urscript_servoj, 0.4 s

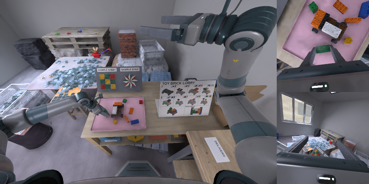R joints 65 30 -19 138 -120 77 28, 552 -60 630, 64 76 -7, 77 -64 9, 128. L joints 46 58 -70 114 -118 64 2, 530 273 29, 19 -25 -95, -79 -62 0, 63. Torso joints 807. Head 0 47. Camera 135 1 712, 68 0 -73, 0 -100 0
servoj([1.1317, 0.5165, -0.3336, 2.4094, -2.0919, 1.3390, 0.4828]) # right
rq_move(0) # right
servoj([0.8018, 1.0161, -1.2198, 1.9960, -2.0649, 1.1211, 0.0402]) # left
rq_move(130) # left
set_torso([0.807])
set_head([0.0013, 0.8218])

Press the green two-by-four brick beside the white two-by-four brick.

servoj([0.8942, 1.0232, -1.2011, 2.0485, -1.9433, 1.2140, -0.0918]) # left
rq_move(150) # left
